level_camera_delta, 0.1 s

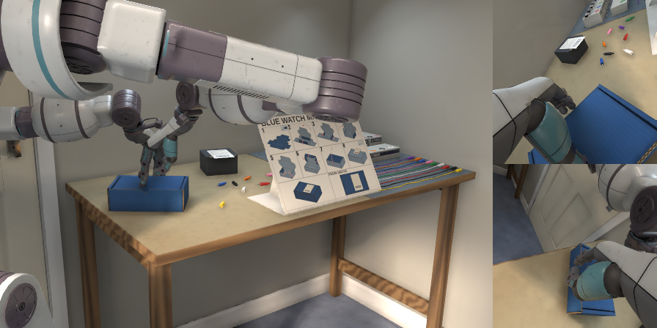R -205 419 1410, 16 98 12, -92 10 37, 0, tips 44 87 128, 38 137 151, 8 48 88. L -288 476 1575, -1 100 -6, -26 -6 -96, 105, tips 22 5 153, 30 -120 155, 6 -120 155. Base. Camera 557, 0 26 96, 100 -1 0

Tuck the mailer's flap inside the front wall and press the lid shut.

R500500500500500500581t483417528i492494503m498558564 L500502499501500500499t502500500i500500500m500500500 B500500500
